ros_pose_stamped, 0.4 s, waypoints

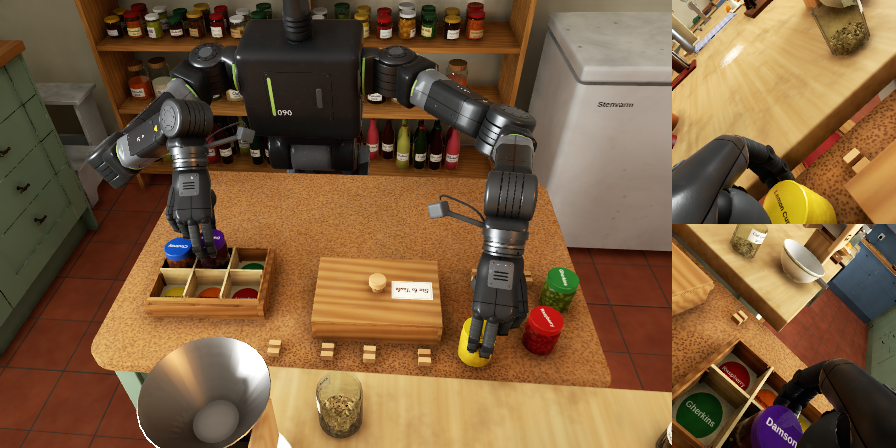R 550 -101 953, 0 0 -100, 99 17 0, 45, tips 15 14 124, 24 74 125, 7 73 125, -10 42 56, -22 42 51. L 692 374 922, 0 0 -100, -99 12 0, 45, tips 14 -15 124, 24 -75 125, 6 -76 125, -10 -43 56, -22 -42 51. Base. Camera 1209 225 1590, -75 -10 -66, -11 99 -3
right_pose: {position: {x: 0.5496, y: -0.1011, z: 0.9534}, orientation: {x: 0.645, y: 0.764, z: 0.000, w: 0.001}}
right_gripper: {position: 0.0451}
right_thumb: {thumb_x: 0.0151, thumb_y: 0.0136, thumb_z: 0.1245}
right_index: {index_x: 0.0239, index_y: 0.0742, index_z: 0.1254}
right_middle: {middle_x: 0.0067, middle_y: 0.0732, middle_z: 0.1254}
right_ring: {ring_x: -0.0103, ring_y: 0.0418, ring_z: 0.0559}
right_little: {little_x: -0.0218, little_y: 0.0419, little_z: 0.0508}
left_pose: {position: {x: 0.6922, y: 0.3745, z: 0.9218}, orientation: {x: 0.665, y: -0.747, z: -0.001, w: 0.000}}
left_gripper: {position: 0.0453}
left_thumb: {thumb_x: 0.0145, thumb_y: -0.0152, thumb_z: 0.1243}
left_index: {index_x: 0.0240, index_y: -0.0752, index_z: 0.1255}
left_middle: {middle_x: 0.0064, middle_y: -0.0757, middle_z: 0.1252}
left_ring: {ring_x: -0.0099, ring_y: -0.0430, ring_z: 0.0562}
left_little: {little_x: -0.0217, little_y: -0.0416, little_z: 0.0505}
base: {forward: 0.0000, left: 0.0000, turn_left: 0.000}

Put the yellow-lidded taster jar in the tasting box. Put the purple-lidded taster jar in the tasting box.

right_pose: {position: {x: 0.5495, y: -0.1013, z: 0.9431}, orientation: {x: 0.645, y: 0.764, z: 0.000, w: 0.001}}
right_gripper: {position: 0.0302}
right_thumb: {thumb_x: 0.0180, thumb_y: 0.0467, thumb_z: 0.1164}
right_index: {index_x: 0.0219, index_y: 0.0578, index_z: 0.1222}
right_middle: {middle_x: 0.0062, middle_y: 0.0568, middle_z: 0.1201}
right_ring: {ring_x: -0.0105, ring_y: 0.0420, ring_z: 0.0558}
right_little: {little_x: -0.0214, little_y: 0.0419, little_z: 0.0506}
left_pose: {position: {x: 0.6923, y: 0.3744, z: 0.9216}, orientation: {x: 0.665, y: -0.747, z: -0.001, w: 0.000}}
left_gripper: {position: 0.0303}
left_thumb: {thumb_x: 0.0173, thumb_y: -0.0482, thumb_z: 0.1154}
left_index: {index_x: 0.0217, index_y: -0.0580, index_z: 0.1223}
left_middle: {middle_x: 0.0063, middle_y: -0.0606, middle_z: 0.1203}
left_ring: {ring_x: -0.0100, ring_y: -0.0432, ring_z: 0.0562}
left_little: {little_x: -0.0211, little_y: -0.0408, little_z: 0.0510}
